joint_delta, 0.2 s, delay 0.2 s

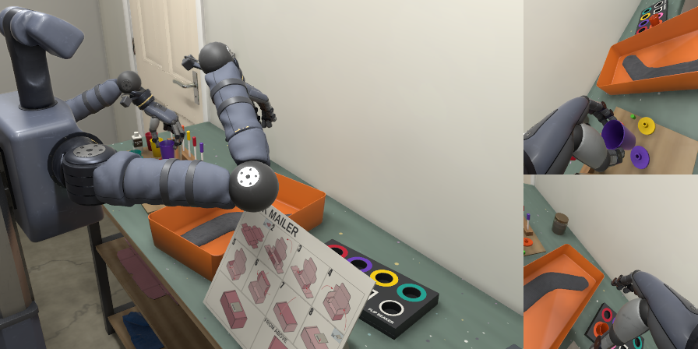R joints 89 54 -50 122 -99 100 -132, 460 -200 1274, 0 0 -100, 97 26 0, 96, tips 15 -12 123, 21 106 124, 4 106 125, -13 107 122, -28 104 102. L joints 31 58 -19 117 76 -78 -6, 484 268 1072, 0 0 -100, -73 68 0, 40, tips 15 -18 124, 24 -74 125, 7 -72 125, -10 -41 57, -22 -42 51. Torso joints 784. Base. Camera -270 -1248 1783, 53 72 -44, 80 -60 -2

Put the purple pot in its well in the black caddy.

R500500500500501500500500 L604441458362489467433485t500488498i499506499m500506498r499498499l501500500
